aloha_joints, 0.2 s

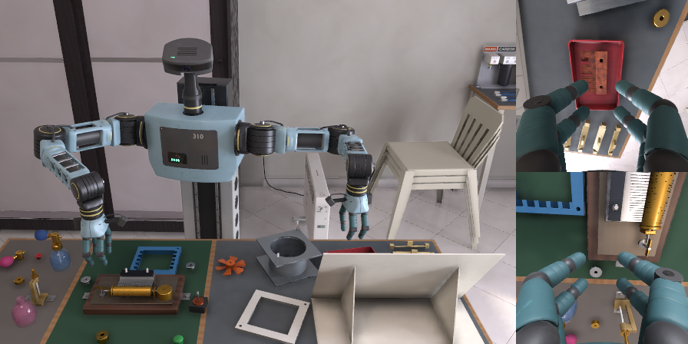R joints 101 37 -101 91 -81 85 -140, 510 -152 909, 0 1 -100, 98 22 0, 37, tips 18 -26 131, 19 26 131, -19 26 131, -19 -26 131. L joints 102 116 -93 111 88 -100 16, 275 551 920, 0 0 -100, -94 -35 0, 31, tips 19 23 131, 19 -24 131, -19 -23 131, -19 23 131. Torso joints 624. Base. Camera 1536 478 1733, -88 -15 -45, -17 99 0
[1.783, 2.026, -1.614, 1.938, 1.534, -1.742, 0.271, 0.28, 0.019, 0.023, 0.131, 0.019, -0.024, 0.131, -0.019, -0.023, 0.131, -0.019, 0.023, 0.131, 1.762, 0.648, -1.768, 1.592, -1.418, 1.480, -2.441, 0.33, 0.018, -0.026, 0.131, 0.019, 0.026, 0.131, -0.019, 0.026, 0.131, -0.019, -0.026, 0.131, 0.624, 0.000, 0.000, 0.000]

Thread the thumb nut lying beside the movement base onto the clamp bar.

[1.784, 2.024, -1.609, 1.937, 1.535, -1.749, 0.271, 0.28, 0.019, 0.023, 0.131, 0.019, -0.023, 0.131, -0.019, -0.023, 0.131, -0.019, 0.023, 0.131, 1.785, 0.785, -1.824, 1.613, -1.420, 1.464, -2.580, 0.33, 0.018, -0.026, 0.131, 0.019, 0.027, 0.131, -0.019, 0.026, 0.131, -0.019, -0.026, 0.131, 0.621, 0.000, 0.000, 0.000]
